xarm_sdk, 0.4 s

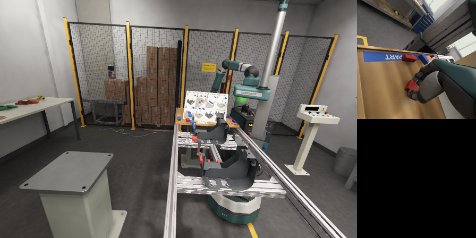R 369 -226 33, 6 10 -99, -90 44 0, 23, tips 14 27 124, 21 64 126, 4 65 125. Base. Camera -134 1434 517, 50 -80 -34, -84 -54 5
arm.set_servo_cartesian([369.4, -225.8, 32.6, -179.8, 6.8, -115.9])
arm.set_gripper_position(203)
arm.move_thumb(14.3, 26.7, 124.0)
arm.move_index(20.9, 63.8, 125.6)
arm.move_middle(3.8, 65.3, 124.7)
base.move(0.0, 0.0, 0.0)

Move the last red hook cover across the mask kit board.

arm.set_servo_cartesian([369.4, -225.9, 32.1, -179.7, 6.9, -116.0])
arm.set_gripper_position(295)
arm.move_thumb(14.6, 19.5, 124.1)
arm.move_index(21.1, 72.3, 125.7)
arm.move_middle(3.7, 72.0, 124.7)
base.move(0.3, 0.0, 0.0)
